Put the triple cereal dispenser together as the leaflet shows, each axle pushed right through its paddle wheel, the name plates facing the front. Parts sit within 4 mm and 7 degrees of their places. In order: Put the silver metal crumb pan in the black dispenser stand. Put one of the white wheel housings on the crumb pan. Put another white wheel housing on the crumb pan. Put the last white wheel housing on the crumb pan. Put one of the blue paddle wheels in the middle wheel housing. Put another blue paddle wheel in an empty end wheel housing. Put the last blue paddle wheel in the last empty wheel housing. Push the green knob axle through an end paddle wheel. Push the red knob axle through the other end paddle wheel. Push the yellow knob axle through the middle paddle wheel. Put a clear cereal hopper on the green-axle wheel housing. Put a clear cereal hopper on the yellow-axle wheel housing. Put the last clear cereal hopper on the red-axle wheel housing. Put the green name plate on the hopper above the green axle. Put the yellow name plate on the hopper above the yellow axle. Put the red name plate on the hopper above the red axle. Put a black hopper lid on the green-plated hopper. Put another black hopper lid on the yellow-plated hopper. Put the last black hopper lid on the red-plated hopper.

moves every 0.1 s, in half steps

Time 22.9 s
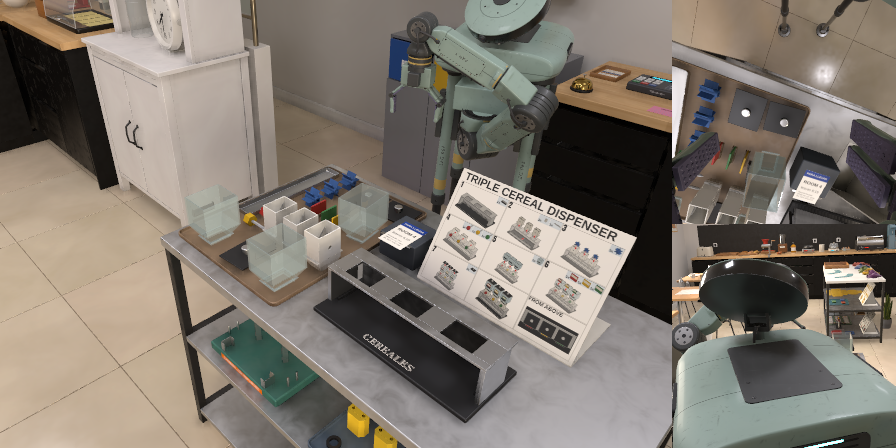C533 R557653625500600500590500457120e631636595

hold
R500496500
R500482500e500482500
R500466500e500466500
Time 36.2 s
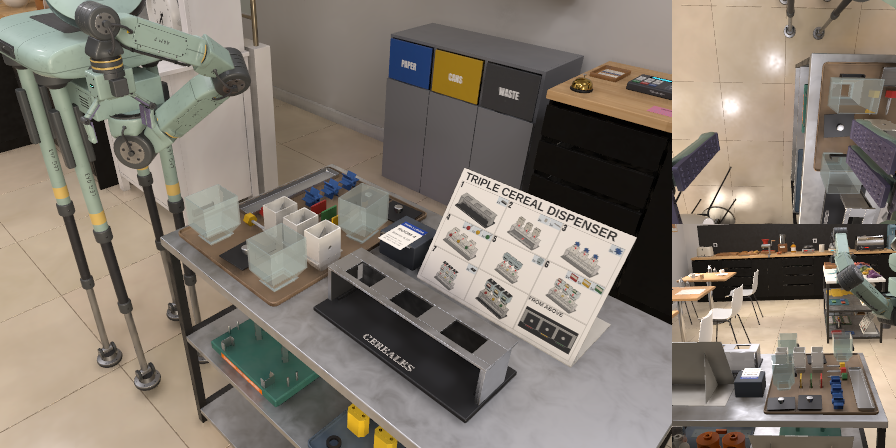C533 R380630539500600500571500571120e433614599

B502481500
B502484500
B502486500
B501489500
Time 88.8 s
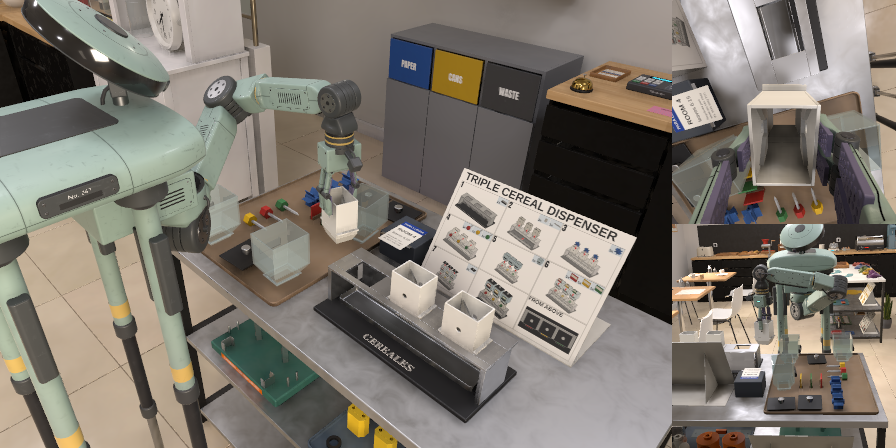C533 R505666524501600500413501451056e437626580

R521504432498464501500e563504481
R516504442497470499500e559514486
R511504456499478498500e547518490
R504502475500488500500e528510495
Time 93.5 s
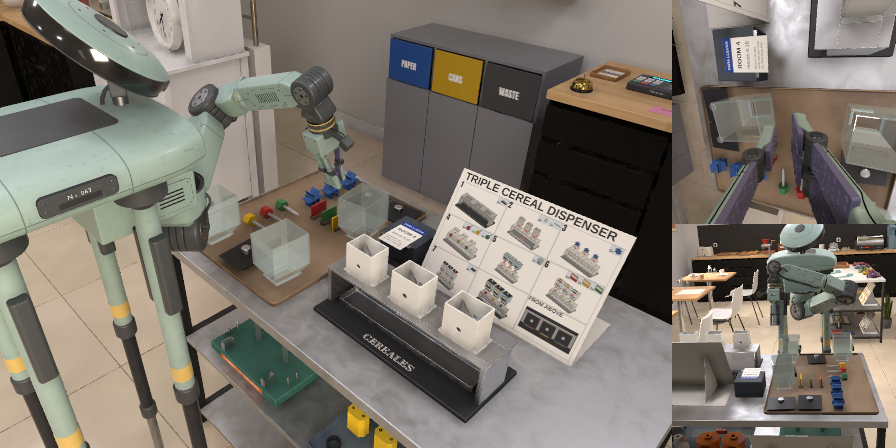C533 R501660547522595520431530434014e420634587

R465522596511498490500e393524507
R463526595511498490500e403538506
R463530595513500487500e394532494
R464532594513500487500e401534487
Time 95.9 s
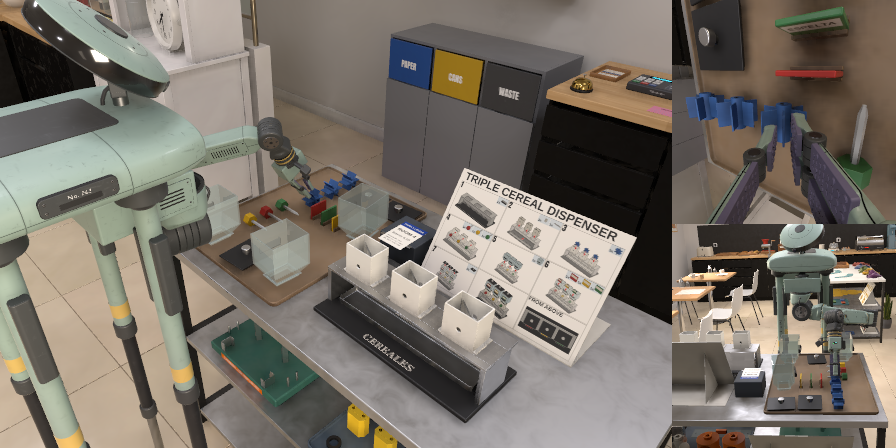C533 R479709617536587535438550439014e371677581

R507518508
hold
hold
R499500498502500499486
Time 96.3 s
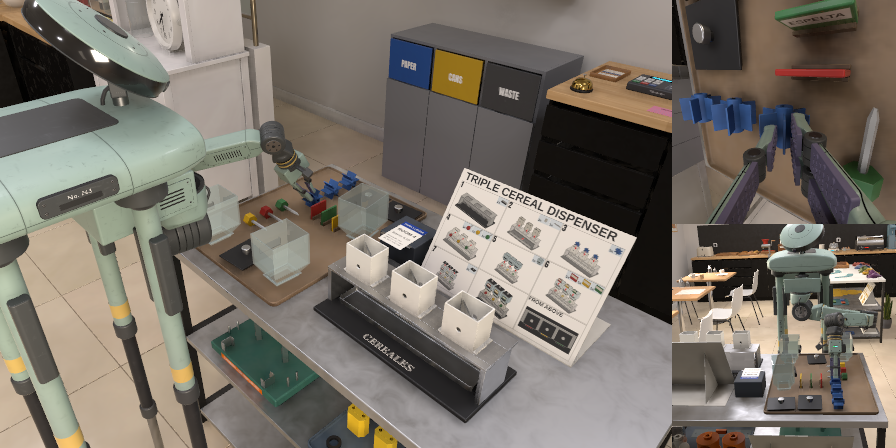C533 R480711618536587535438550439014e372678581

hold
R500500500500500500500
hold
hold
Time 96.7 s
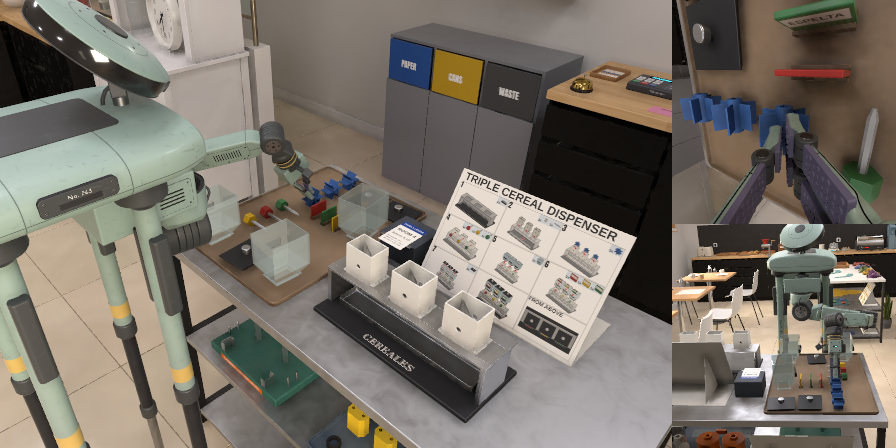C533 R480711618536587535438550440002e372678581

hold
hold
hold
hold
hold
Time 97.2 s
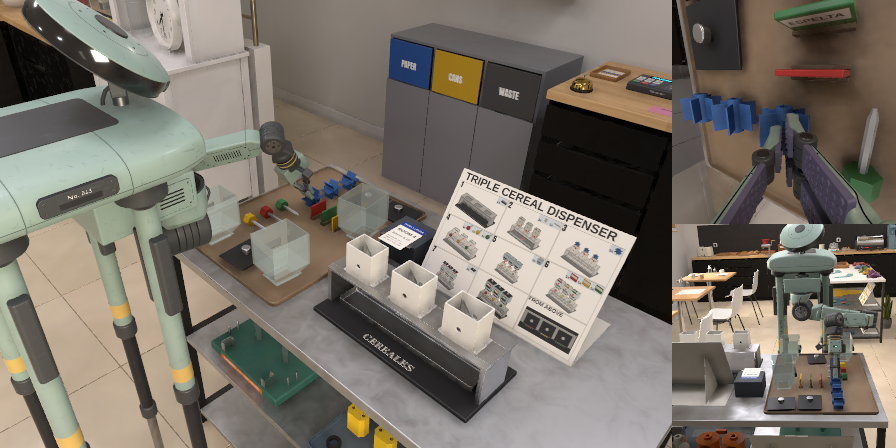C533 R480711618536587535438550440002e372678581

R503474495e503494503
R506446487
R512424473
R519412458
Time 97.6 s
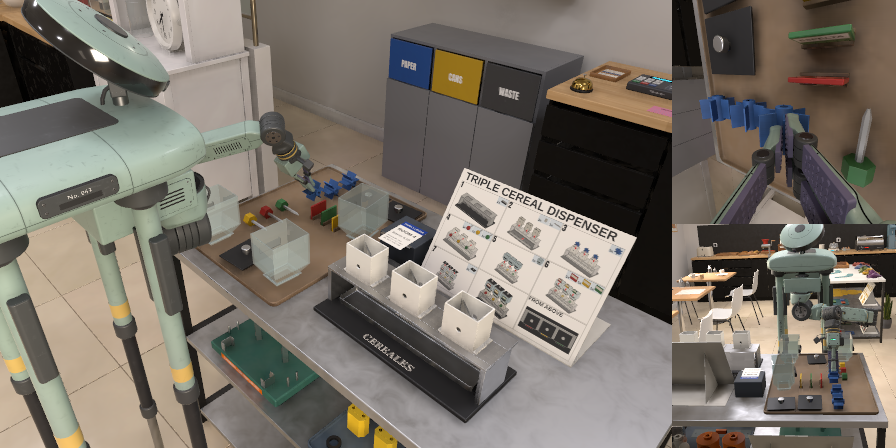C533 R482701615536586535438550440002e373673583

R525410443
R529418435
R533424428
R534432421497498499500
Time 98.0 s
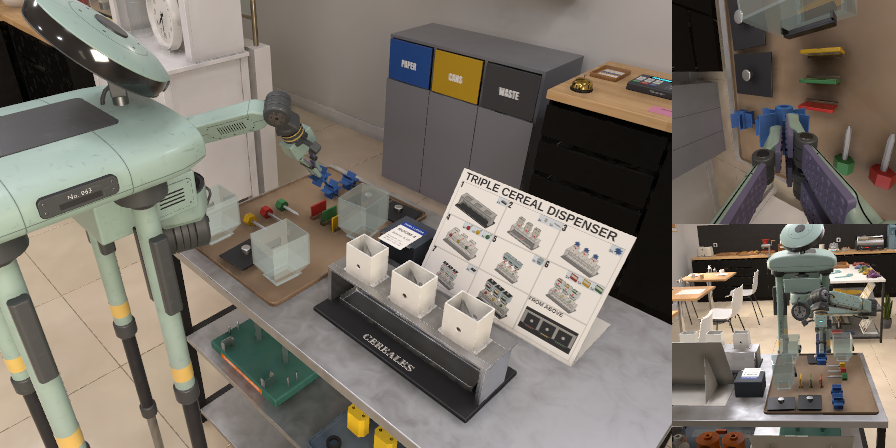C533 R488683601536586535438550440002e381660586

R538438413493490498500
R538444413487484498500
R539450411483476499500
R539456411480470498500e582442504
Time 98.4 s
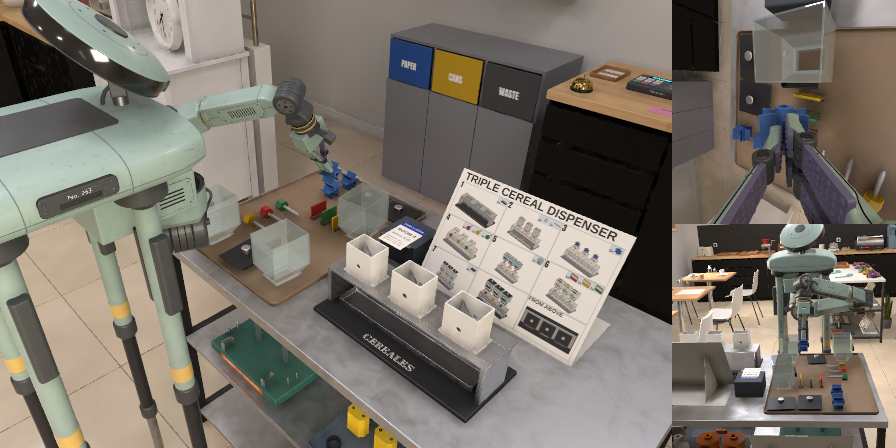C533 R496670582533589532447546429002e395646588

R541462408480468498500
R541464408480468498500
R541466404480466498500
R540472406480466498500
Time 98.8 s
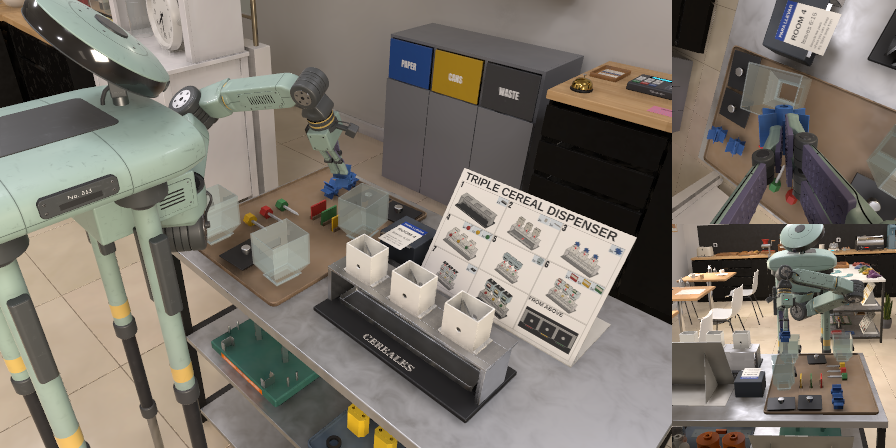C533 R505662562527593527467535412002e412633586

R541474404481466500500
R541476404481466500500e585454469
R543480403483466499500e597478474
R541484404484466501500e598486471
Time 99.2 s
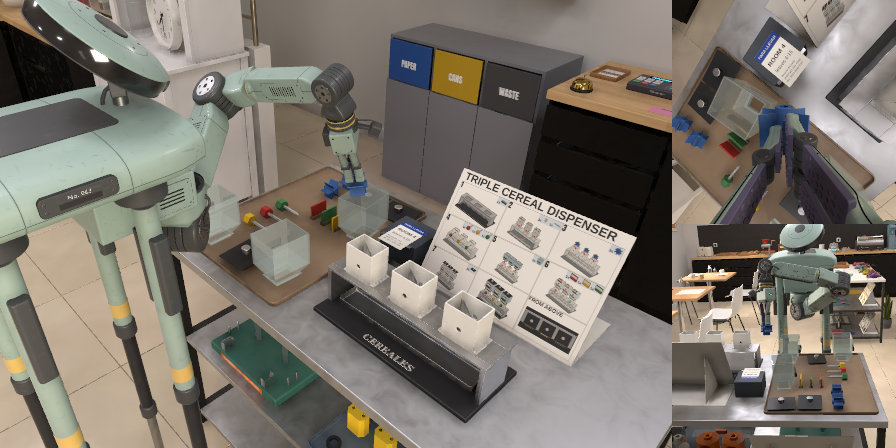C533 R514657541520596520491522403002e431623580

R542486401484464503500e605494467
R541486402486464503500e593488458
R541490404486466503500e590492453
R542492401486464503500e591500450
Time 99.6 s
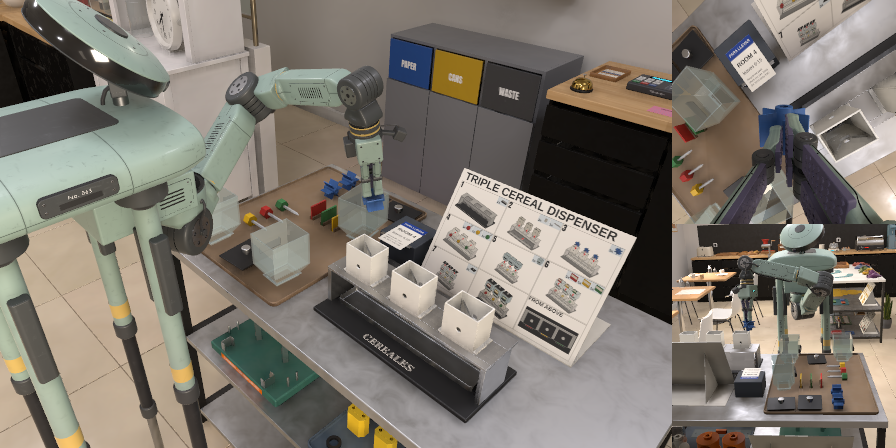C533 R523654519513598514518512402002e453621571

R542498401486464503500e584498444
R542500399487464504500e585508439
R542502399489464504500e581510434
R543508403489464504500
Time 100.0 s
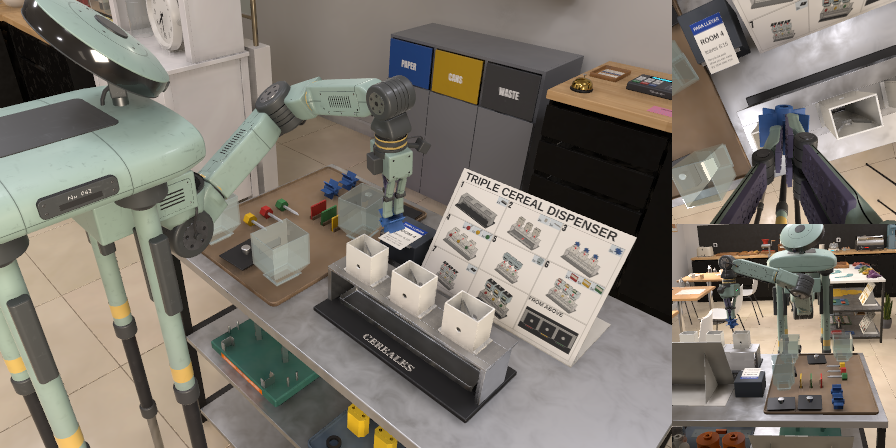C533 R532654497506600507543504410002e472622557

R542516406489464506500
R539522409489466506500
R532526426491472505500e546518449
R524524447494478502500e543534466
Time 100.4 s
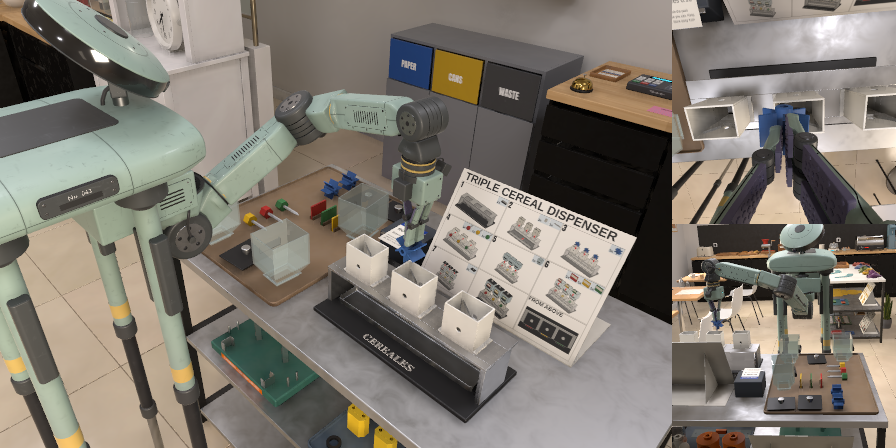C533 R540658478500600502564501423002e484623542

R514514472496488499500e526528485
R503504490497496499500
R500500500
hold
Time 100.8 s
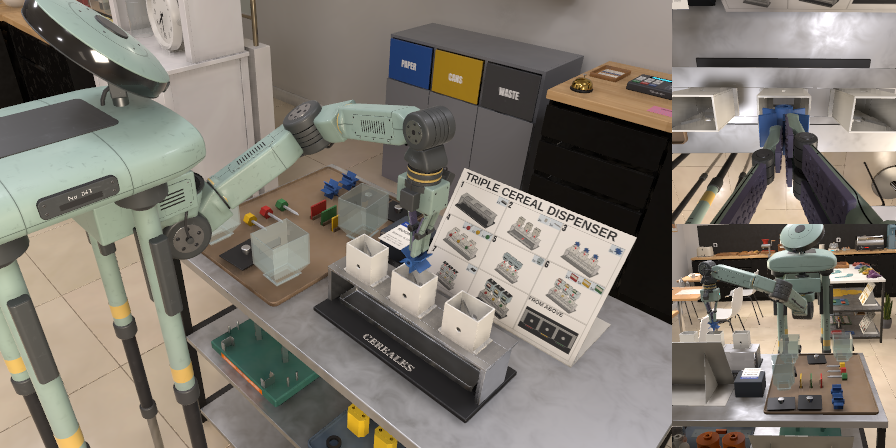C533 R542660474500600500569500427002e487626541

hold
hold
R501516502
R501530502
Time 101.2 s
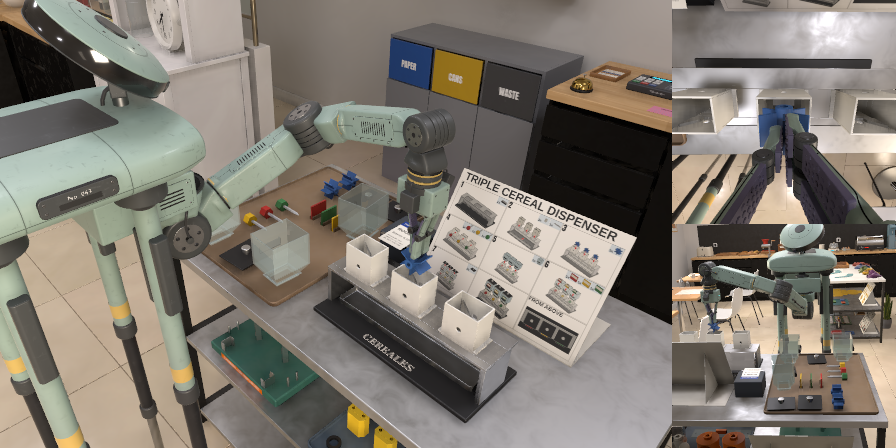C533 R542662475500600500569500427002e487627541

R501532502
R500522500
R499520498
R500518500
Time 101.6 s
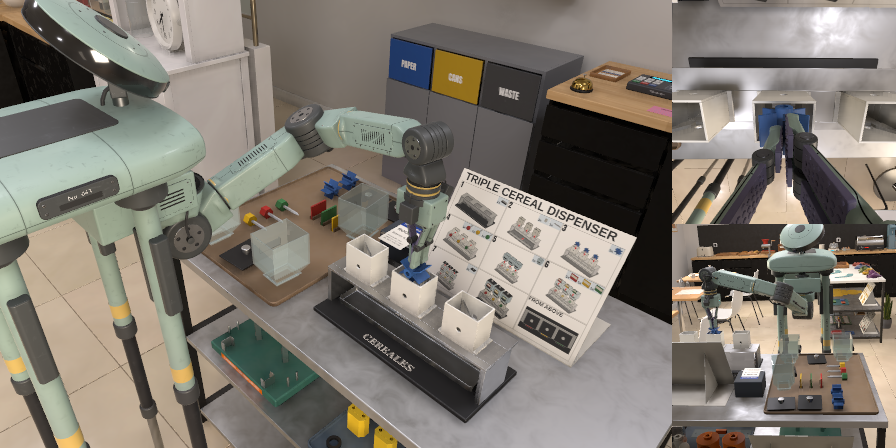C533 R542667474500600500568500427002e487629543

R501512502
R500504500
hold
hold
R500514500
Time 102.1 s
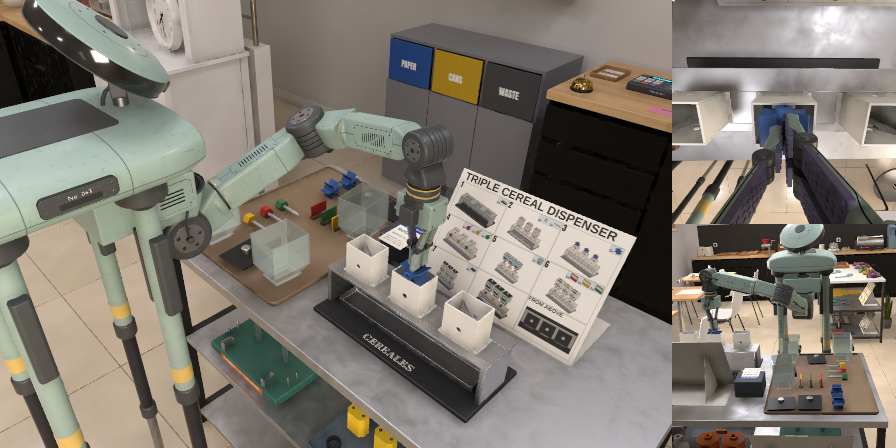C533 R542668475500600500568500427002e488630543

R500530500
R500538500
R500538500
R501538502
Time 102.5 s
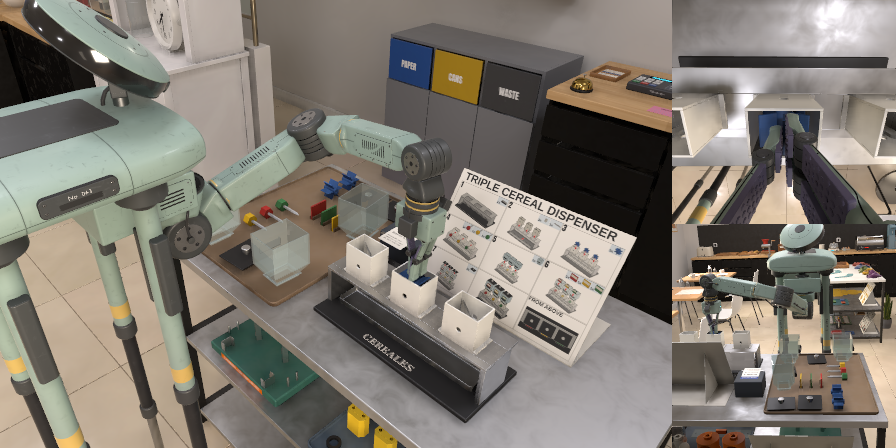C533 R542676474500600500568500427002e488633545

R501532502
R500520500
hold
hold
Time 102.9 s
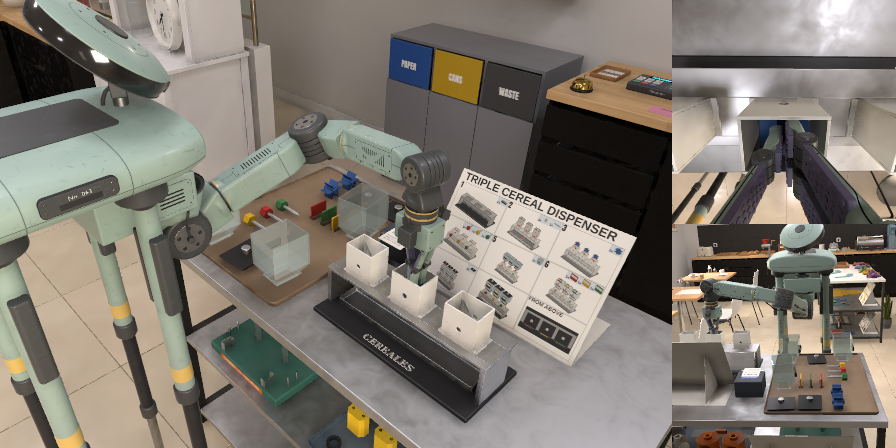C533 R543680475500600500568500427002e488635546

hold
R500500500500500500510
R500500500500500500507
hold
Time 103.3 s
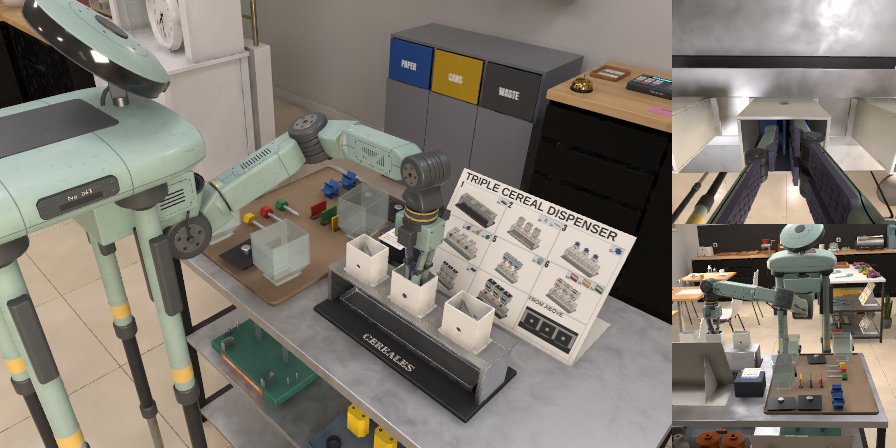C533 R543680475500600500568500427013e488635546

hold
hold
hold
hold
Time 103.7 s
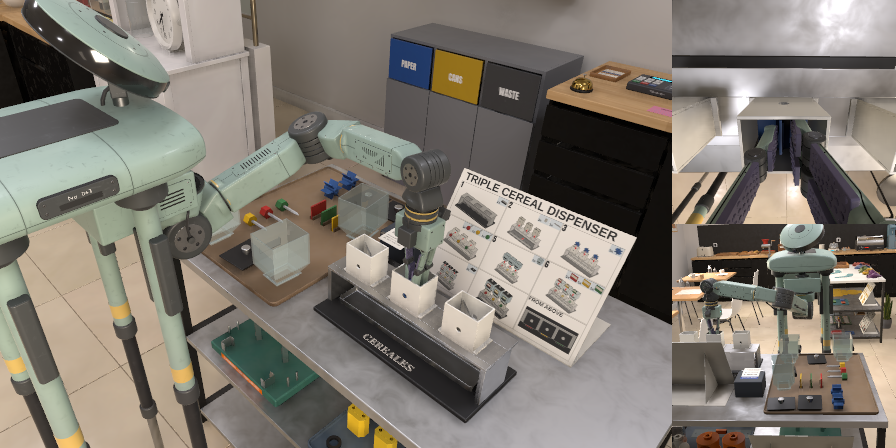C533 R543680475500600500568500427013e488635546

R500476500
R500450500
R498436501
R498440507502502499500
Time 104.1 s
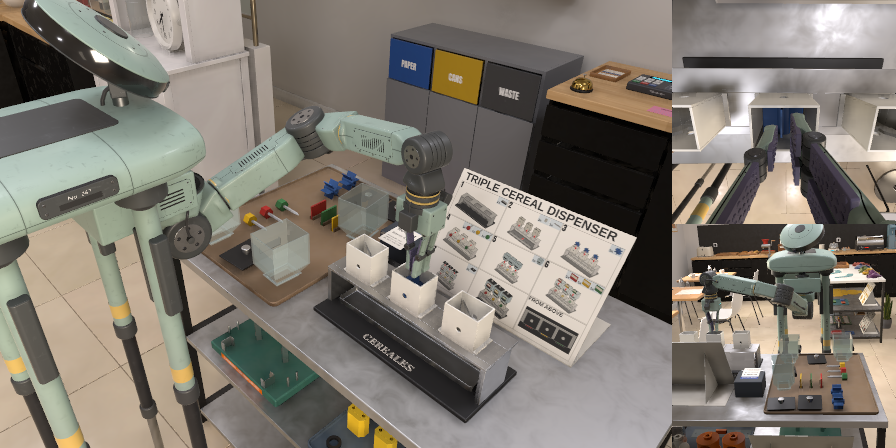C533 R542670475500600500568499427013e487631544

R494460527502508499500
R490480550503512497500e480498534
R482494578505518496500e469508557
R479500594507524496500
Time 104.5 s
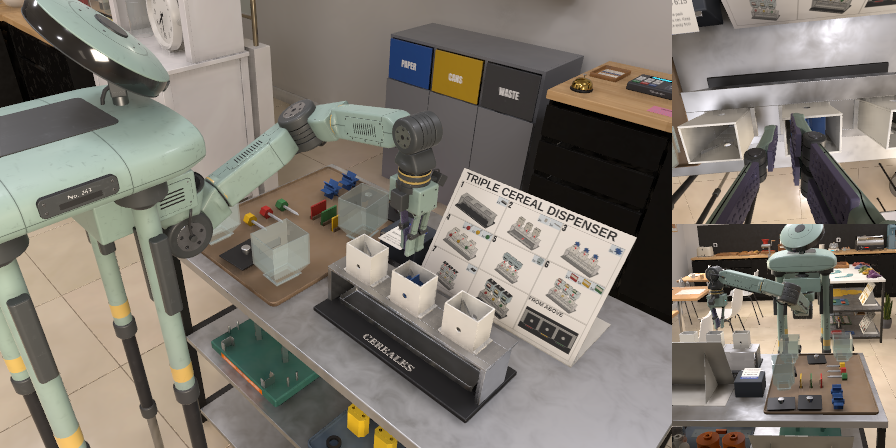C533 R539666488503600502560500420013e483629551

R478504603509528495500
R476506603509528495500
R476506603507528496500
R478506603507528496500
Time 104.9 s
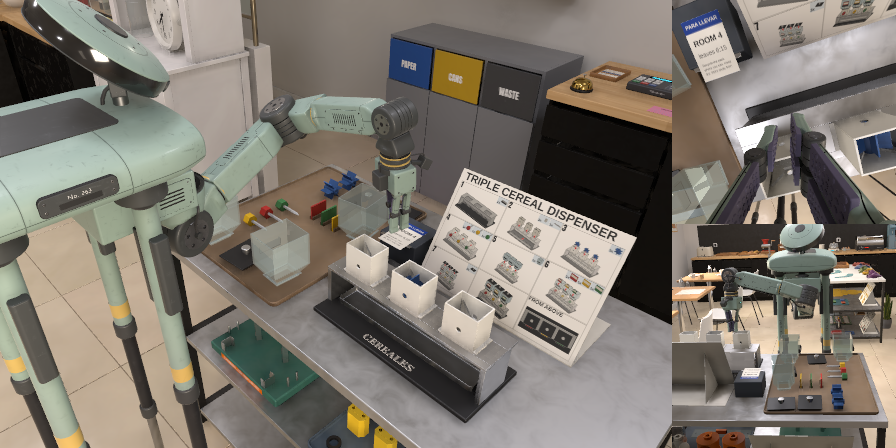C533 R534667510509599507541503409013e470632566

R478508603509526497500
R478510603509526497500
R478510603511526496500
R477510605511526496500e423504541
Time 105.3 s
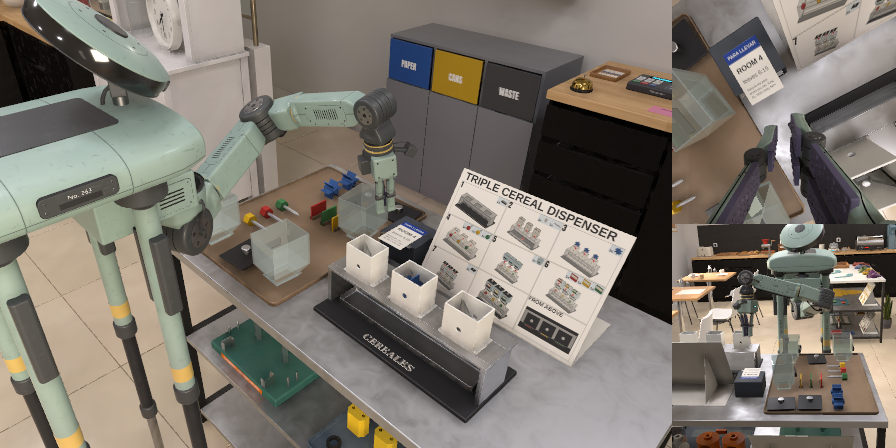C533 R529669533514598512522509403013e456637578

R477510601510526499500e421500535
R476512603512526498500
R478514603512526498500
R477514605512528498500
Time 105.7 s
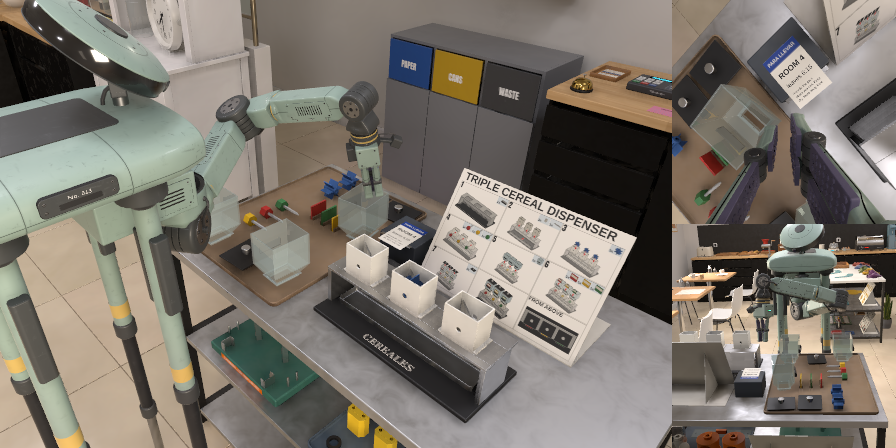C533 R524672556518597517503516401013e439640586

R476514603512528498500e422504518
R477516601512526498500e424500513
R476516603512526498500
R478518603512526498500
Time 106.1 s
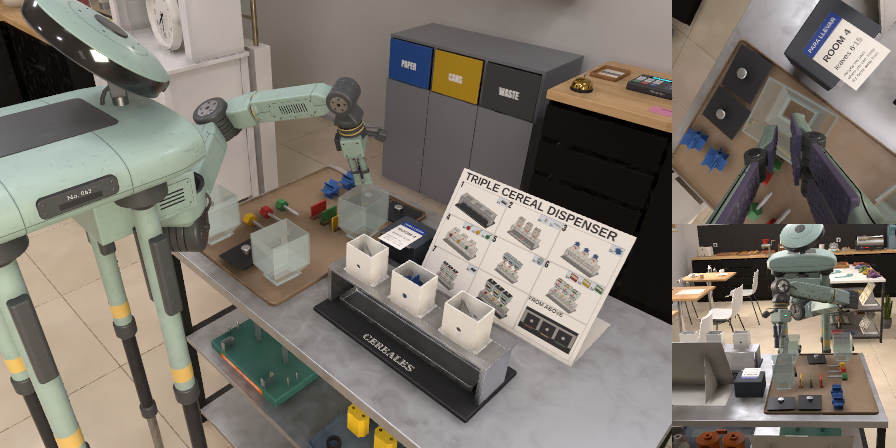C533 R519675578523595520483525405013e424643590

R478518603515526499500
R477520601515526499500
R477522601515524499500
R478524603515524499500
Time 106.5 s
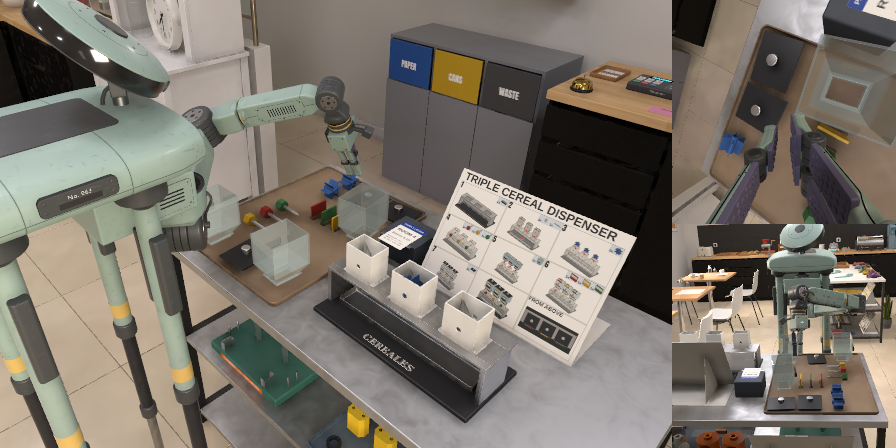C533 R514680600528593525466534412013e412649591

R478526603515526501500
R475530601515526501500
R476534599517524501500
R480536596517524501500
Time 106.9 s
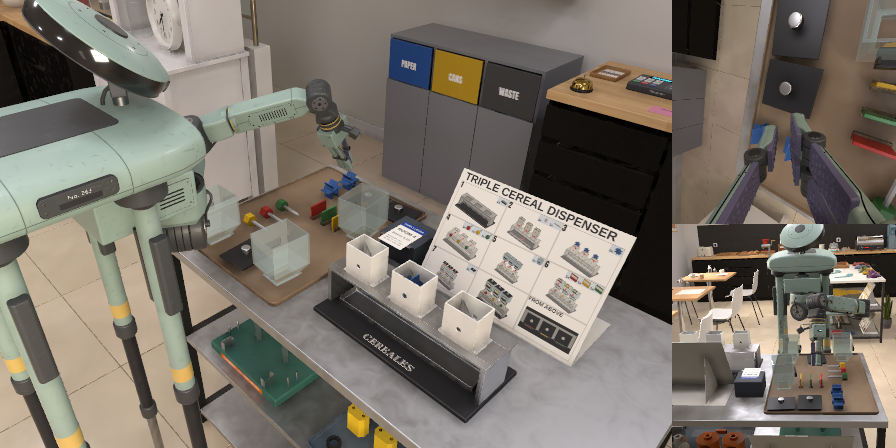C533 R509687622532590530450543425013e404656592

R480542591515524501500
R480546585515524501500
R485546568515520501500
R490540550511514501500
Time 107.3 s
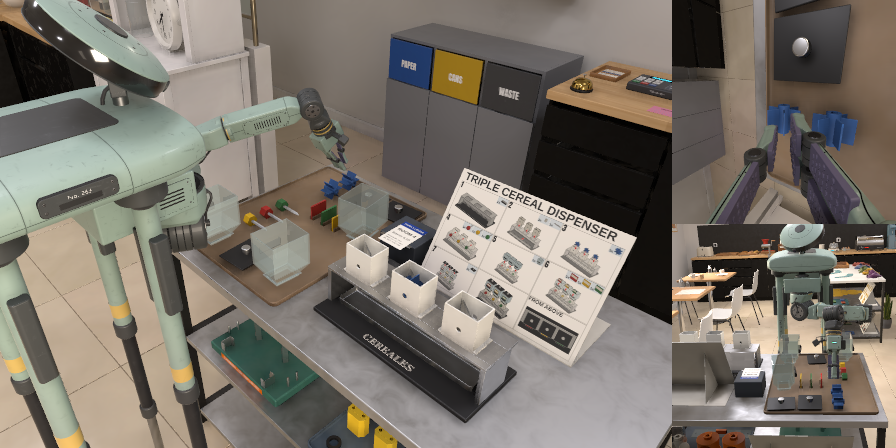C533 R505696639536587533438549439013e399663592

R496524525506508500500
hold
hold
R500498500
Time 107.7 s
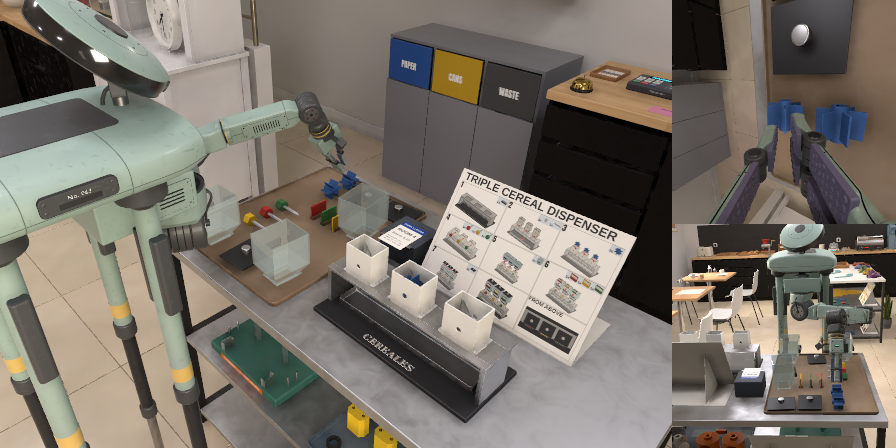C533 R505698641537587534436550441013e398665592

R501502502
R504516507500498500500
R511532513500496500500
R514542516
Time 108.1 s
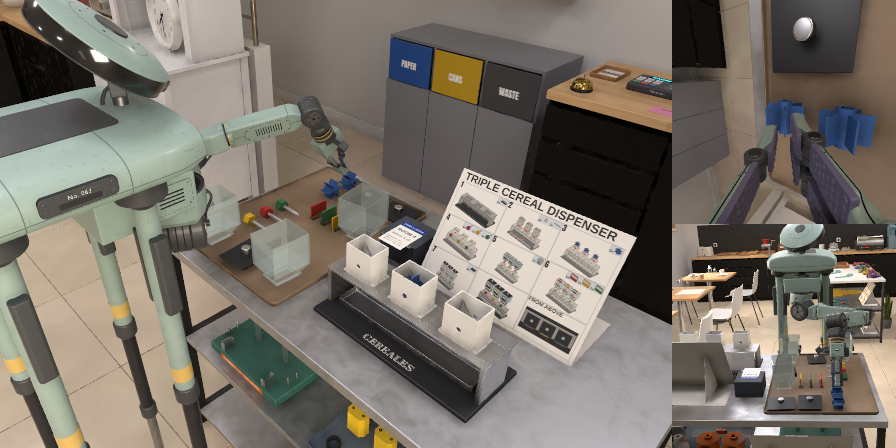C533 R506703643536587535437550440013e400666592

R515544518500498500500
R514540516
R513534513
R509518508
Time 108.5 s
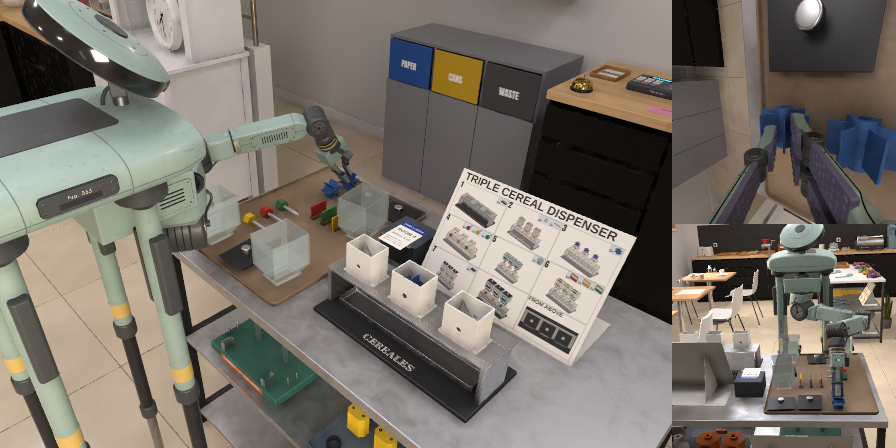C533 R509711646536587535438550440013e403670593

R501506504
hold
R500500500500500500487
hold
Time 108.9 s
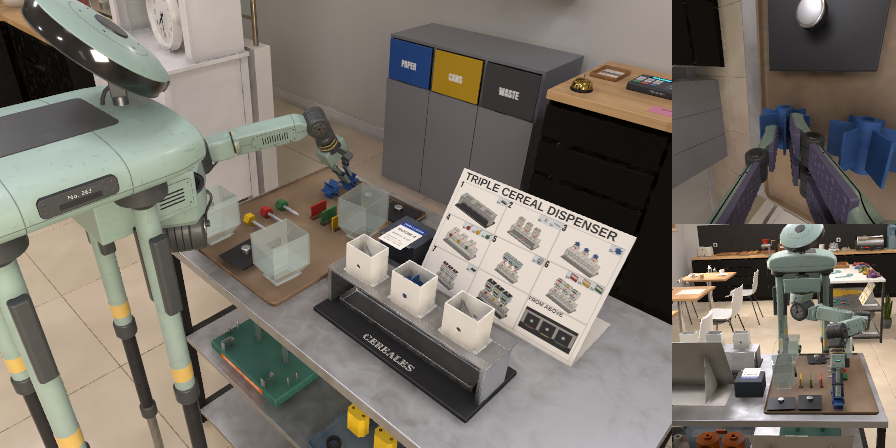C533 R509711646536587535438550440009e403671593

hold
hold
hold
hold
